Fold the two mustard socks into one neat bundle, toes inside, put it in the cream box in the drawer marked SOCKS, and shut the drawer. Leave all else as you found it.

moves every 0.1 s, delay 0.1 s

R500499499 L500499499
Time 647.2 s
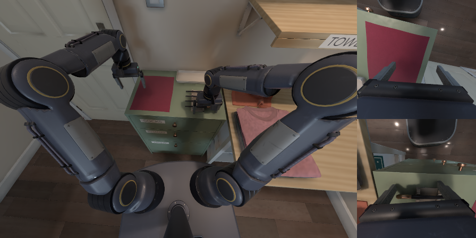C558 R536631345500600500400500494110e565530286 L439611372500600500400500494110e428538296 E496558

E490496
E464487
E431475
E402465
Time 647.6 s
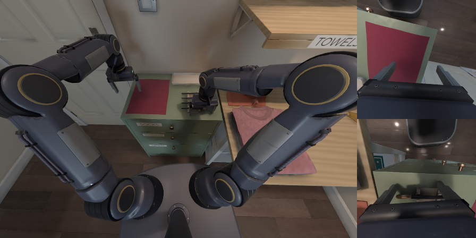C556 R527631347500600500401500486110e561530290 L428611367500600500401500486110e424539289 E492556

E388460
E394462
E419472
hold
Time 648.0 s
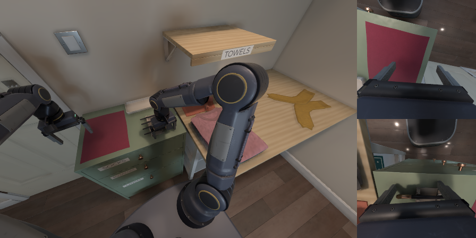C547 R475634345500600500417500445110e530533308 L378614320500600500417500445110e407542248 E466547

hold
hold
hold
hold
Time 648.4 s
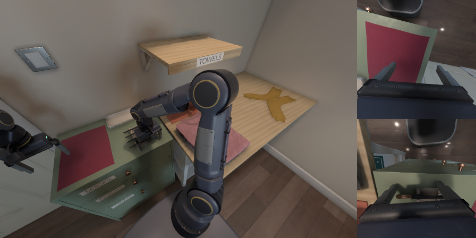C545 R462635341500600500423500436110e521534310 L368615305500600500423500436110e405543237 E460545

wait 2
R501489500500501500460 L507495499500497500460
R501477500500503500460 L514489498500494500460
R501462500500505500460 L522481497500490500460
R501453501500507500460 L528477496500486500460
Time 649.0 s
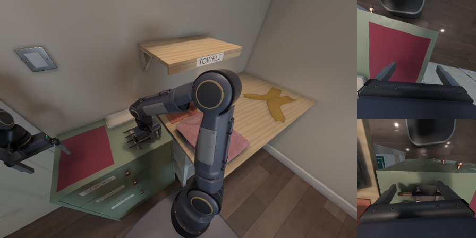C545 R463631341500600500422500437103e523533309 L371613305500600500426500432102e407541236 E460545

R502452505500509500460 L535476495500481500460
R503456509500511500461 L541479495500478500463
R504464513500512500500 L544483495500475500500
R505474515500512500500 L543487494500474500500
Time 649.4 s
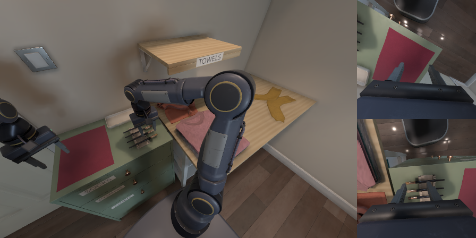C545 R463611343500600500415500448046e529532305 L385603303500600500447500415057e414536230 E460545

R506481517500512500500 L543490494500474500500
R505485518500512500500 L541493495500474500500
R505486518501512500500 L541493495500474499500
R505487517501512500500 L539494495500475499500
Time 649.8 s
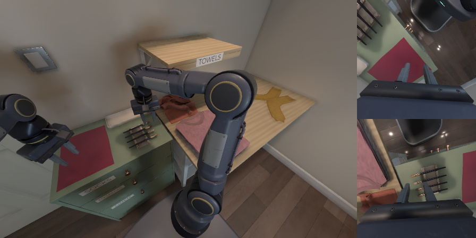C545 R465601351500600500407500464036e529532306 L403599301499600500483500402036e421533225 E460545

R505490513500510500500 L531495495500480500500
R503493509500507500500 L522496496500486500500
R501496504 L511497498
R501498500 L504499499500498499500
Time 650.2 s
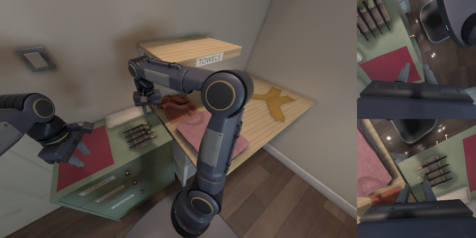C545 R467598356500600500403500477036e527533307 L416597299499600500510500401036e424531222 E460545

R501499499
hold
L500499499
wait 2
R500499498 L501498498
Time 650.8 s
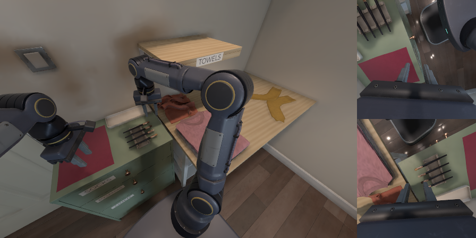C545 R467597357500600500402500479036e527533307 L418597299500600500514500401036e424531222 E460545

hold
hold
hold
hold
B493499499
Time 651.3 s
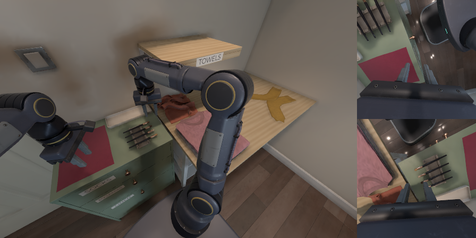C545 R467597357500600500402500479036e527533307 L418597299500600500514500401036e424531221 E460545

B482496496
B469493493
B458490491
B449489489
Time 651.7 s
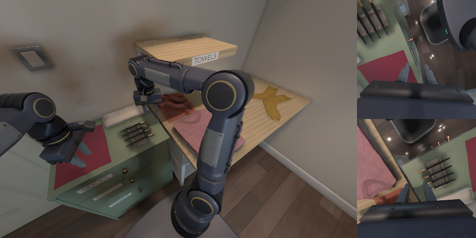C545 R467597356500600500402500479036e528533306 L418597299501600500514500401036e425531220 E460545

B442488488
B438487487
B438487486
B440487486
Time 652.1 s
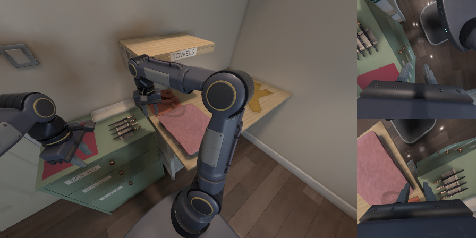C545 R467597357500600500402500479036e528533307 L418597299500600500514500401036e424531221 E460545

L499500500 B445488488
B454490491
B464492492
B476495494
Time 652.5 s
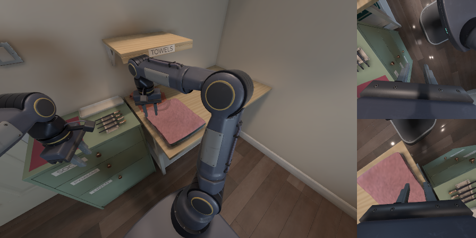C545 R467597357500600500402500479036e529533306 L417597299500600500514500401036e425531221 E460545

B489498497
B498498500
B502494500
B502488499
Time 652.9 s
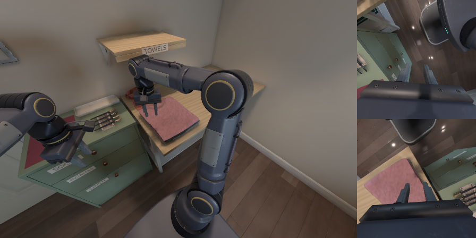C545 R467597357500600500402500479036e527533307 L418597299500600500514500401036e424531222 E460545

B502482497
B503476496
B504471496
B505468496
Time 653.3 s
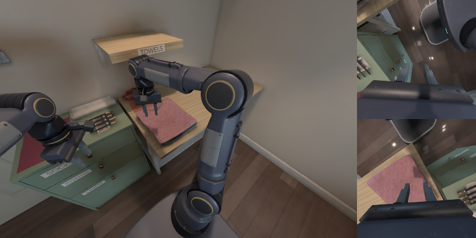C545 R467597357500600500402500479036e528533307 L418597299501600500514500401036e424531222 E460545

B506463495
B506458494
B506453493
R502499500 B507450493
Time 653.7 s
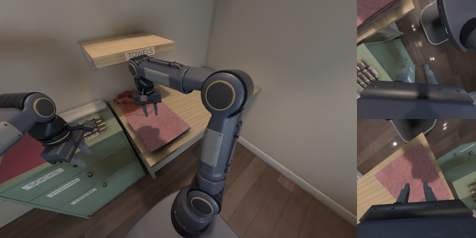C545 R467597357500600500402500479036e530533309 L418597299501600500514500401036e426531224 E460545

B508445493
B509441492
B509438491
B509435490
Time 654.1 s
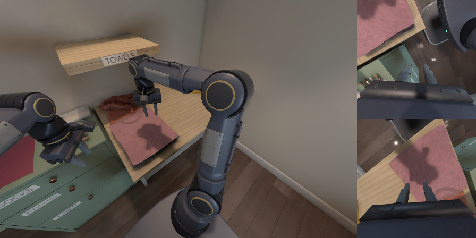C545 R467597357500600500402500479036e528533307 L418597299500600500514500401036e424531221 E460545

B509434491
B510430490
B510430490
B510427490
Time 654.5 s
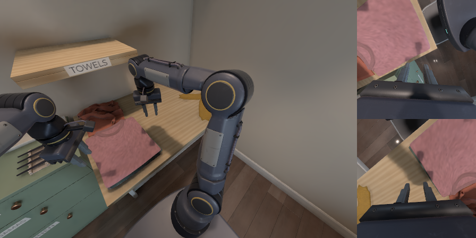C545 R467597357500600500402500479036e527533307 L418597299500600500514500401036e424531221 E460545

B510427490
B510426490
B510425489
B510425489
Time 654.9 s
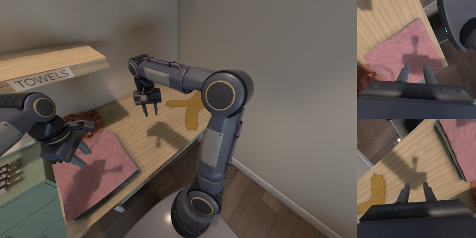C545 R467597357500600500402500479036e530533310 L418597299500600500514500401036e427531224 E460545

B511426489
B510429490
B510429490
B510432491
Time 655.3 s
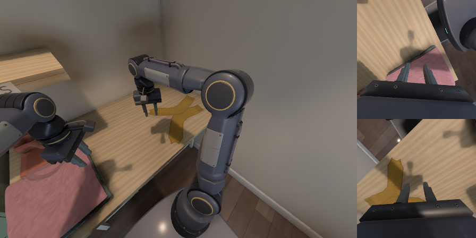C545 R467597357500600500402500479036e530533310 L418597299500600500514500401036e427531225 E460545

B510432491
B509436491
B508437491
B508442492
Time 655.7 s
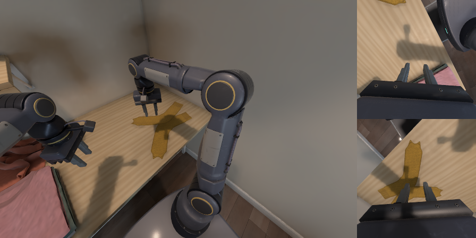C545 R467597357500600500402500479036e527533307 L418597299500600500514500401036e424531221 E460545

B508445492
B508449493
B507454493
B506456494
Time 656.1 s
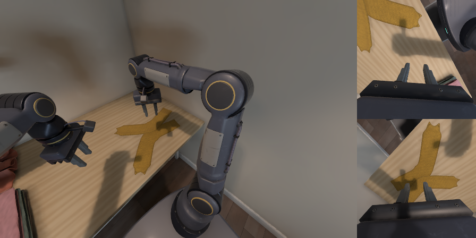C545 R467597357500600500402500479036e529533308 L418597299500600500514500401036e426531223 E460545

B505461495
B504467496
B504472496
B504477496
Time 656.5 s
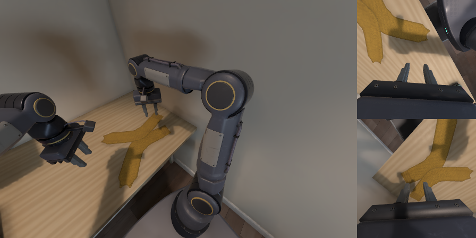C545 R467597357500600500402500479036e527533307 L418597299500600500514500401036e424531221 E460545

B503482497
B501489498
B501494499
hold
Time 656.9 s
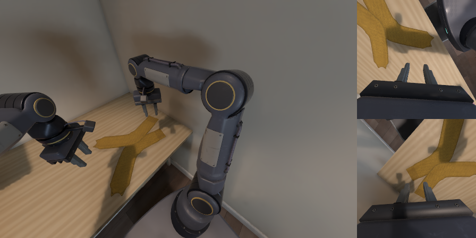C545 R467597357500600500402500479036e528533307 L418597299500600500514500401036e424531221 E460545

hold
hold
hold
R498506506500505500500 L495506507500498500500
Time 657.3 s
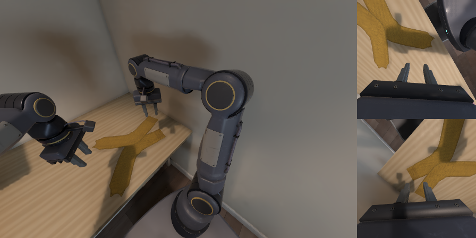C545 R467597357500600500402500479036e527533307 L418597299500600500514500401036e424531221 E460545

R494513513500511500500 L489513517500495500500
R490521522500517500500 L483521527500492500500
R488526528500522500500 L479526534500489500500
R488530531500525500500 L476530538500488500500
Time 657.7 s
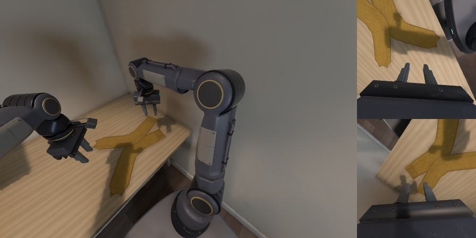C545 R464602362500600500400500493036e522534310 L413602306500600500521500402036e423533229 E460545

R487530532500526500500 L475531539501488500500
R487530532501526500500 L475531540501488501500
R486531532501526501500 L474531540501488501500
R487530532501526501500 L475530540501488500500
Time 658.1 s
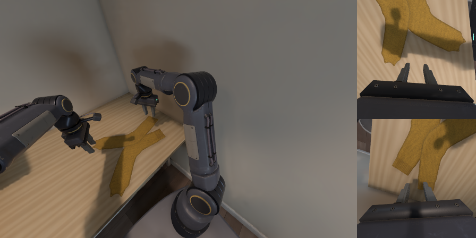C545 R459616376500600500405501532036e509540319 L402616323500600499538499408036e421540249 E460545

R487530532500526500500 L475530540501488500500
R487529531500524500500 L476529538500489501500
R488527529501523500500 L477528535501489501500
R491520522501518500500 L483521527501492500500
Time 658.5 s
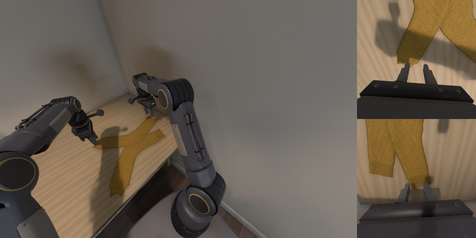C545 R453629391500600499424501565036e497550329 L392629340500600499554499416036e417555268 E460545

R494513514500512501500 L488513518501494500500
R497506507501506501500 L495506509
R499501501501502500500
R500499498
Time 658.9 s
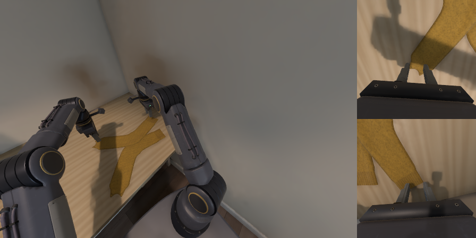C545 R450636398500600500438500579036e492558333 L386636349500600500562500421036e415567276 E460545

hold
R501500499 L500500499
R501505498 L500505498
R502511497 L500512498
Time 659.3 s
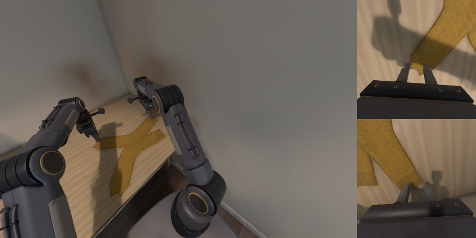C545 R450636398500600500438500579036e491558333 L386636349500600500561500421036e415567276 E460545

R502515497 L501515498
R502516497500501500500 L501516497
R502515497 L501515497
R503512497 L501513497500501500500
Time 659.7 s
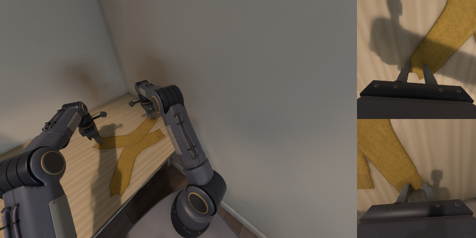C545 R451642397500600500439500579036e491558334 L386642349500600500561500421036e414567277 E460545

R502511498 L501511498
R502511498
hold
hold
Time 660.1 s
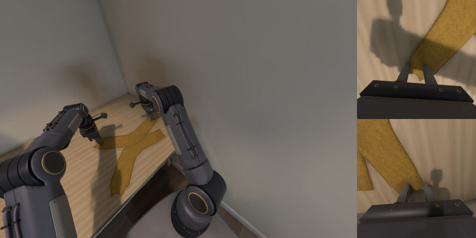C545 R450643398500600500439500579035e490559335 L386643349500600501561500421035e414568278 E460545

R503507496500500500465 L502507496500500500464
R505503494 L504503494
R506502493 L505502493
R506502493 L505502493500500501500
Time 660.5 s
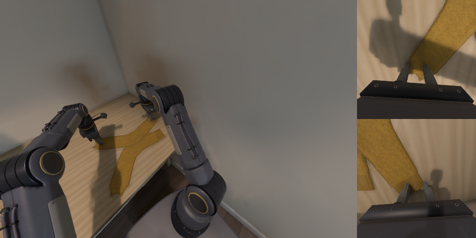C545 R451643396500600500439500579034e491558334 L387643348501600500561500421031e414567277 E460545

R505502494 L504502494
R504502494 L504502494
R503502495
hold
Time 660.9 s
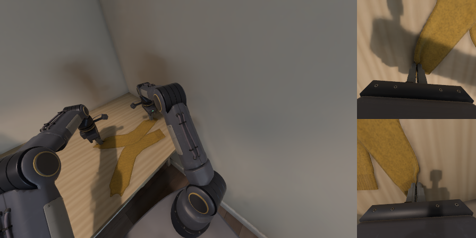C545 R453643394499600501439499579003e493555332 L389643346500600500561500421003e415563274 E460545

hold
hold
R502490496 L503491497
R503477493 L505477495
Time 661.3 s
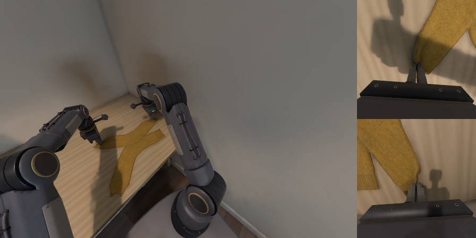C545 R454642394500600500439500579003e493555332 L389643345500600500561500421003e415563274 E460545

R503463490500499500500 L508462490500499500500
R504456486500498500500 L511456484500498500500
R503455483500496500500 L515455476500496500500
R503460481500494500500 L517460471500494500500
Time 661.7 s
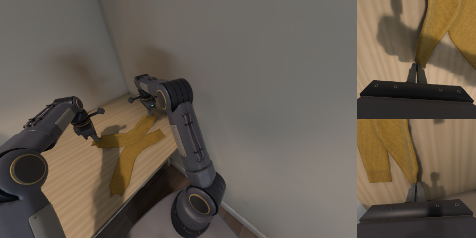C545 R455627389499600500437499578003e497549327 L393627340500600500563500422003e418555268 E460545

R503463480500493500500 L518463467500493500500
R502467480500494499500 L517467467499493500500
R501473483500495499500 L514472473499495499500
R501481488500496500500 L510481481500496499500
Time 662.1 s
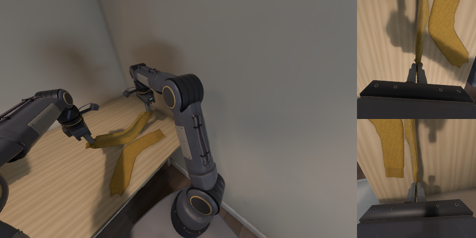C545 R456612381500600500430500572003e503542320 L400611327499600500570501429003e423542254 E460545

R501490494 L505491490
hold
hold
hold
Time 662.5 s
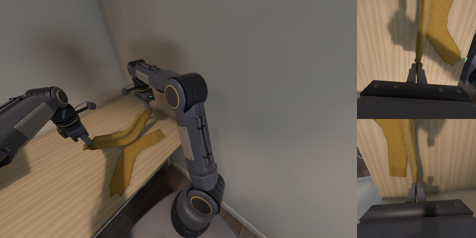C545 R456608379500600500428500570003e505540318 L402608324500600500572500430003e424539249 E460545

hold
hold
hold
hold
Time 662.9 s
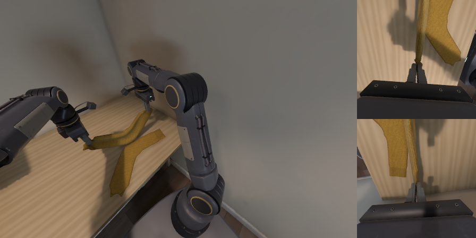C545 R456608379500600500429500570003e505540318 L402608324500600500572500430003e424539249 E460545

hold
hold
R499499499500499500500 L501499497500499500500
R495500497500496500500 L503500490500496500500
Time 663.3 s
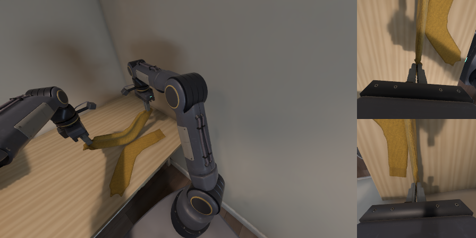C545 R456608379500600500428500570003e505540318 L402608324500600500572500430003e424539249 E460545

R489502495500492500500 L506502480500492500500
R483504492500488500500 L510504469500488500500
R480506490500485500500 L513506463500486500500
R486511489500486500500 L517511463500486500500
